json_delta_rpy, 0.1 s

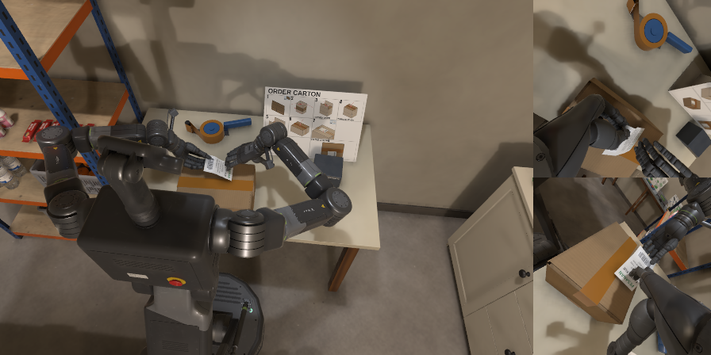R 414 -164 975, 14 -8 -99, -12 99 -10, 96, tips 15 -36 106, 21 129 107, 4 130 108, -13 131 104, -31 125 83. L 426 0 1000, 0 -91 -41, -28 -39 87, 0, tips 15 -41 124, 21 -51 126, 4 -51 125, -12 -48 121, -28 -49 109. Base. Camera -364 -320 2047, 57 7 -82, 12 -99 0

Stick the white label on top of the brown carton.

{"right": {"position": {"x": -0.3, "y": 0.5, "z": 0.0}, "rotation": {"roll": -0.1, "pitch": -0.4, "yaw": 0.0}}, "left": {"position": {"x": 0.3, "y": -0.4, "z": -1.2}}}
